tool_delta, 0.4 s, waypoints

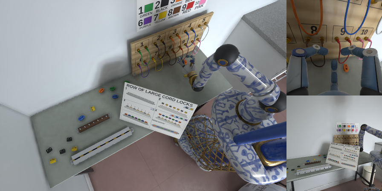R 327 871 693, -23 11 97, 90 40 17, 35, tips 0 -26 132, 22 13 132, -22 13 132. Base. Camera 1016, 4 91 41, 100 -4 0

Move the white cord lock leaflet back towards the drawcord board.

R501495499499498508502t500500500i500500500m499501500 B500500500
